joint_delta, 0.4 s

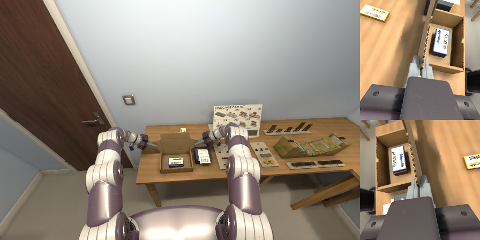R joints 16 79 5 55 -125 -68 44, 577 -157 146, 5 77 -64, 100 -7 0, 6. L joints 14 77 6 58 -124 -65 42, 575 147 147, 6 -77 -64, -100 -7 -1, 6. Torso joints 918. Base. Camera 28 -4 918, 72 -4 -69, -6 -100 0

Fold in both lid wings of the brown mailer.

R505364605678688643395494 L502368603670699635397494
